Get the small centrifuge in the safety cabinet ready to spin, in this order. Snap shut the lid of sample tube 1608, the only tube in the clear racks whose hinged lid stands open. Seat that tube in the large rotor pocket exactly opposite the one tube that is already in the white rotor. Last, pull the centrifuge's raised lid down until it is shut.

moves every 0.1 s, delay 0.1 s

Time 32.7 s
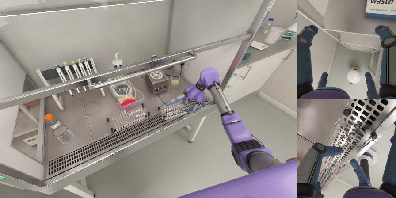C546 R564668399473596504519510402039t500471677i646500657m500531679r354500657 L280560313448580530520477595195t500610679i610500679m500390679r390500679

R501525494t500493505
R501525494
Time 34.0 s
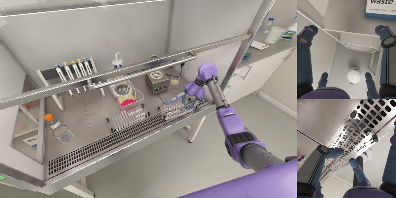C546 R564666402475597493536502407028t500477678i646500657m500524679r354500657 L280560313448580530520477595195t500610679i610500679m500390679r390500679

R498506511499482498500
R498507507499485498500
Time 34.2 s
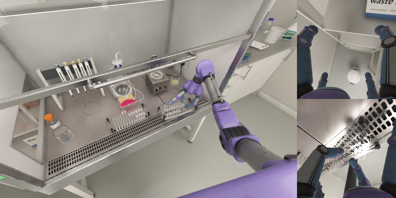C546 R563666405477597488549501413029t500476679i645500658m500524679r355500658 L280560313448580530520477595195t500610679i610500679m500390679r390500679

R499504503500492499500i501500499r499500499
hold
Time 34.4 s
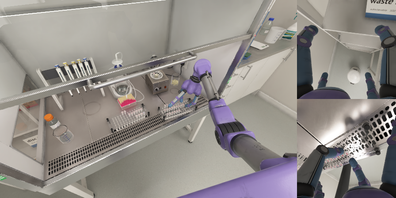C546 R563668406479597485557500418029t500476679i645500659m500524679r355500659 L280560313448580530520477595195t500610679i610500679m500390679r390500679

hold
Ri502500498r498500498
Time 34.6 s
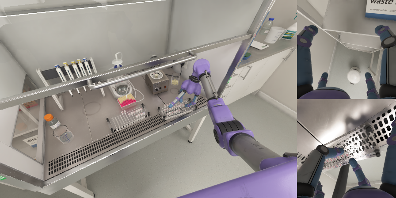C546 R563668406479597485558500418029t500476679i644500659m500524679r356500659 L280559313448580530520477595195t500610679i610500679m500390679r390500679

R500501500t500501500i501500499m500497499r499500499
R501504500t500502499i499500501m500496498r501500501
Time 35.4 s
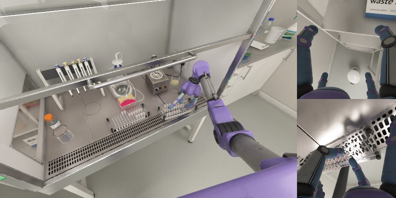C546 R563671406479597485558500418026t500478679i643500660m500523679r357500660 L280560313448580530520477595195t500610679i610500679m500390679r390500679

R500500500500500500500i504500496r496500496
hold
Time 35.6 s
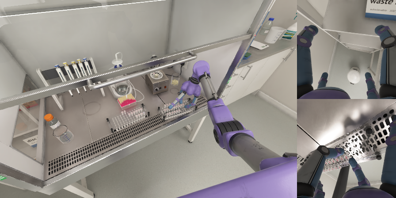C546 R563671406479597485558500418026t500478679i643500660m500523679r357500660 L280560313448580530520477595195t500610679i610500679m500390679r390500679

Rt500505500i503500497m500495500r497500497
hold
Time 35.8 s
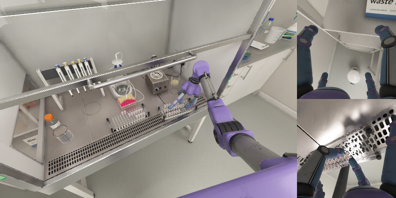C546 R563671406479597485558500418024t500479679i643500660m500522679r357500660 L280560313448580530520477595195t500610679i610500679m500390679r390500679

Rt500505500m500494500
Rt500505500i503500497m500494500r497500497
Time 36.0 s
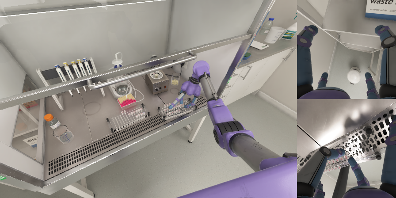C546 R563671406479597485558500418016t500482679i643500661m500519679r357500661 L280560313448580530520477595195t500610679i610500679m500390679r390500679

Rt500505500m500494500
Rt500501499m500497498
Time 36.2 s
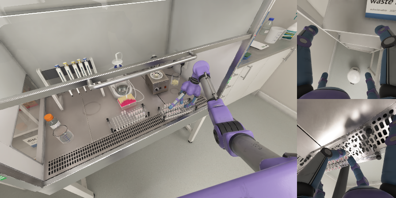C546 R563671406479597485558500418012t500485680i642500661m500517680r358500661 L280560313448580530520477595195t500610679i610500679m500390679r390500679

Rt500502498i501500499m500496497r499500499
Rt500504498i499500500m500493497r501500500
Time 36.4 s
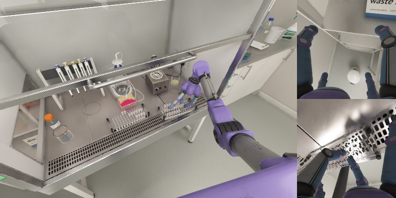C546 R563671406479597485558500418012t500484679i641500662m500516679r359500662 L280560313448580530520477595195t500610679i610500679m500390679r390500679

Ri499500501m501494498r501500501
hold
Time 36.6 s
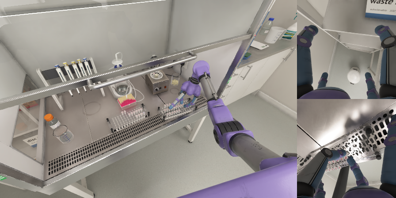C546 R563671406479597485558500418010t500486679i638500665m499515679r362500665 L280560313448580530520477595195t500610679i610500679m500390679r390500679

Ri502500498r498500498
Ri501500499r499500499
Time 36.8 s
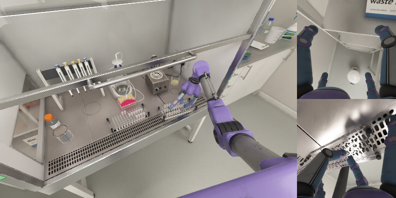C546 R563671406479597485558500418009t500486679i639500663m500515679r361500663 L280560313448580530520477595195t500610679i610500679m500390679r390500679

hold
R501494500502500501500i497500502r503500502
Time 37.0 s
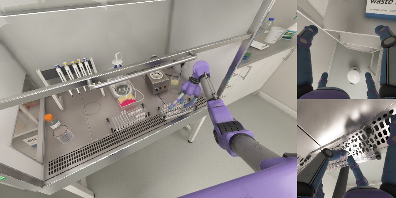C546 R563671406479597485558500418010t500486679i639500663m500515679r361500663 L280560313448580530520477595195t500610679i610500679m500390679r390500679

R502481498505500503500
R500472499507503504500
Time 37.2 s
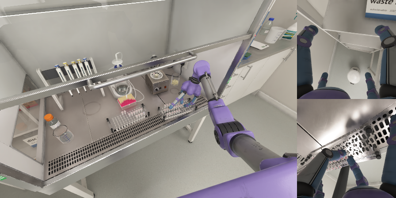C546 R564667406477597488557504418010t500486679i637500665m500515679r363500665 L280560313448580530520477595195t500610679i610500679m500390679r390500679

R495470505508509504500i497500502r503500502
R490472511507514502500
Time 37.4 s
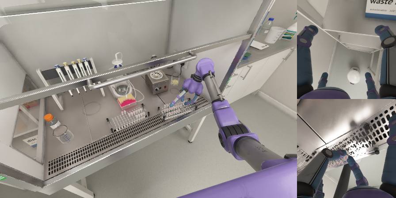C546 R563661407474597496552510415010t500486679i636500666m500515679r364500666 L280559313448580530520477595195t500610679i610500679m500390679r390500679

R487475515506517501500
R485478517505518500500
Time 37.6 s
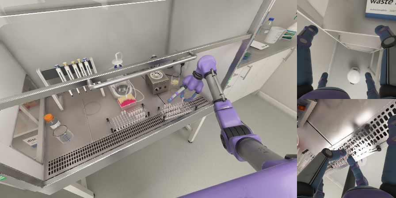C546 R560655411474596503542515410010t500486679i634500667m500515679r366500667 L280559313448580530520477595195t500610679i610500679m500390679r390500679

R483480519505519500500
R480481523504519499500
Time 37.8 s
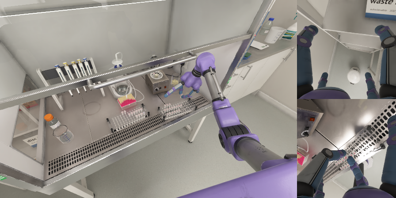C546 R557651415475596510529518406010t500486679i634500667m500515679r366500667 L280560313448580530520477595195t500610679i610500679m500390679r390500679

R478483526504519499500
R475484529503519500500
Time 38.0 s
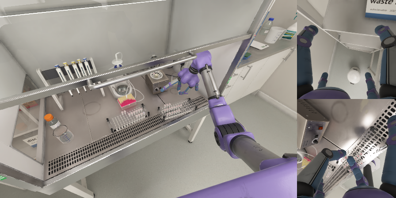C546 R552647420477596516515520403010t500486679i634500667m500515679r366500667 L280560313448580530520477595195t500610679i610500679m500390679r390500679

R474485531503519500500
R473484532503518499500
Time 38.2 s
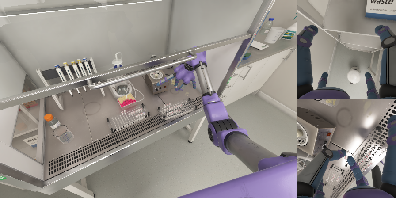C546 R547644427480596520501521402010t500486679i634500667m500515679r366500667 L280559313448580530520477595195t500610679i610500679m500390679r390500679

R473485532503519499500
R473485532503519499500
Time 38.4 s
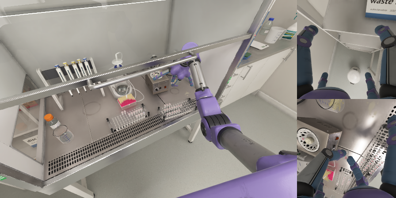C546 R541641434483596524488523403009t500486679i634500667m500515679r366500667 L280560313448580530520477595195t500610679i610500679m500390679r390500679

R472485533504519499500
R472488534504517499500
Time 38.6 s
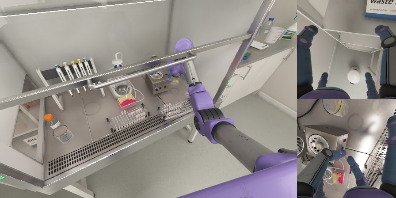C546 R535638441488595528475524406009t500486679i634500667m500515679r366500667 L280560313448580530520477595195t500610679i610500679m500390679r390500679

R471494534503514499500
R473501532502509499500
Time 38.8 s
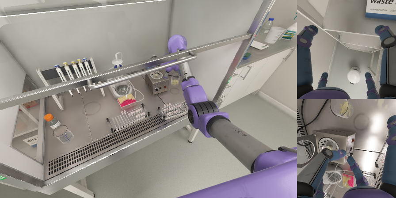C546 R530636449491595531465526410009t500486679i634500667m500515679r366500667 L280560313448580530520477595195t500610679i610500679m500390679r390500679

R477507528
R485508520
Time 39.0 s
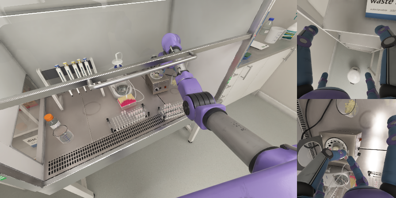C546 R524637455493595531462526411009t500486679i634500667m500515679r366500667 L280560313448580530520477595195t500610679i610500679m500390679r390500679

R493505510501500500500
hold
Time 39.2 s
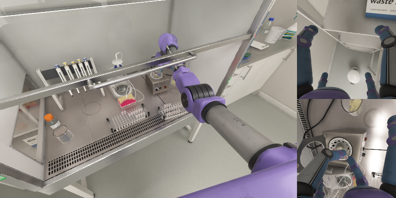C546 R523638457493595531462527411009t500486679i634500667m500515679r366500667 L280560313448580530520477595195t500610679i610500679m500390679r390500679

hold
hold
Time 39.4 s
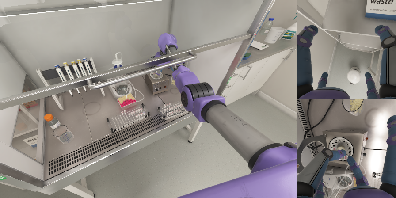C546 R522638457493595532462527412009t500486679i634500667m500515679r366500667 L280560313448580530520477595195t500610679i610500679m500390679r390500679

hold
R498506501500504500500
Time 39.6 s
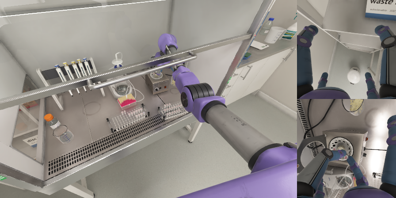C546 R523639457493594532462527412009t500486679i634500667m500515679r366500667 L280560313448580530520477595195t500610679i610500679m500390679r390500679

R495512502500508500500
R494515502500509500500
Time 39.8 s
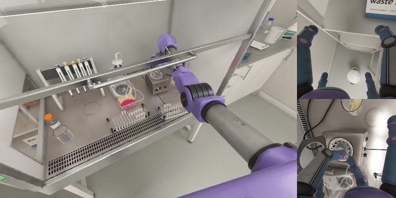C546 R522641457494595532457527414009t500486679i634500667m500515679r366500667 L280559313448580530520477595195t500610679i610500679m500390679r390500679

R496514502501508500500
R499513501500505500500
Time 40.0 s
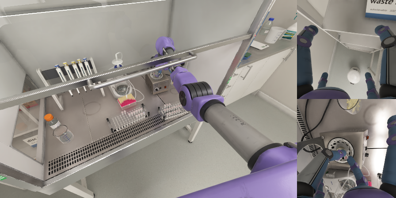C546 R521644458496594533452527417009t500486679i634500667m500515679r366500667 L280560313448580530520477595195t500610679i610500679m500390679r390500679

R500510500500502500500m501497498
R501505500t500501500m500499500
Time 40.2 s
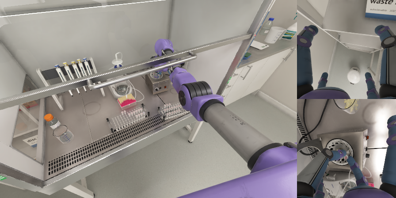C546 R521646458497594533450527417010t500486679i634500667m500515679r366500667 L280560313448580530520477595195t500610679i610500679m500390679r390500679

Rt500499500m500501500
R500500500t500497500m500503500
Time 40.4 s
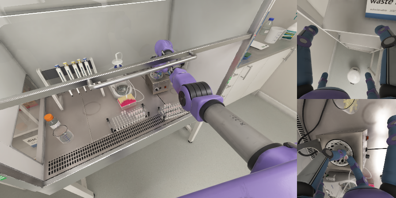C546 R521647458497594533450527418011t500485680i634500667m500516680r366500667 L280559313448580530520477595195t500610679i610500679m500390679r390500679

Rt500495499m500505499
Rt500494499i506500496m500505499r494500496
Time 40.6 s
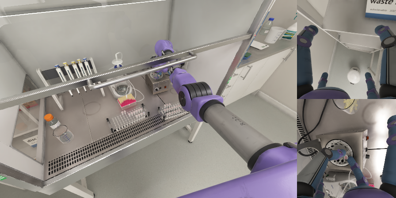C546 R521647458497594533450527418016t500482679i634500667m500518679r366500667 L280560313448580530520477595195t500610679i610500679m500390679r390500679

Rt500496500i509500494r491500494
Rt500499500i508500493r492500493
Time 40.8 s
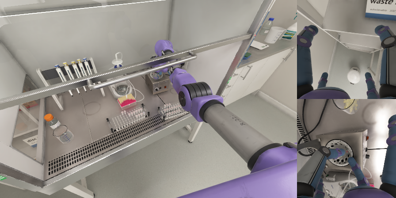C546 R521647458497594533450527418022t500479679i640500663m500521679r360500663 L280560313448580530520477595195t500610679i610500679m500390679r390500679

Ri505500495r495500495
Ri505500496r495500496
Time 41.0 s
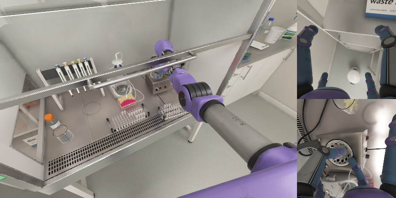C546 R521647458497594533450527418023t500479679i640500663m500521679r360500663 L280560313448580530520477595195t500610679i610500679m500390679r390500679

Ri505500496r495500496
Rm500499500
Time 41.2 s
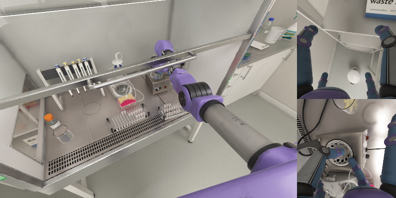C546 R521647458497594533450527418023t500479679i643500661m500521679r357500661 L280560313448580530520477595195t500610679i610500679m500390679r390500679

Ri503500497r496500497
R500498500t500494500i502500498m500506500
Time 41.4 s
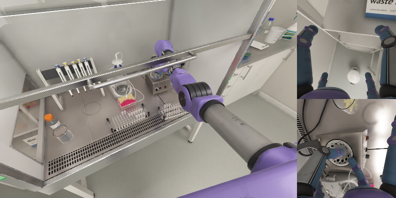C546 R521647458497594533450527418022t500479679i645500659m500521679r355500659 L280560313448580530520477595195t500610679i610500679m500390679r390500679

R501488497501499500500t500489500m500511500
R502477495502497499500t500490500
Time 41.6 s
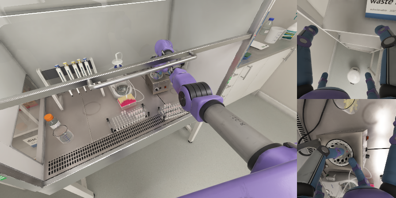C546 R521645457497594533451528417032t500473679i646500658m500526679r355500658 L280560313448580530520477595195t500610679i610500679m500390679r390500679

R502476496504493497500
R500479500506488496500
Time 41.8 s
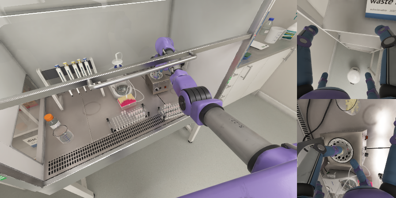C546 R521639457497593536455531416043t500468679i646500658m500531679r355500658 L280559313448580530520477595195t500610679i610500679m500390679r390500679

R499483501507486495500
R499483502508485495500
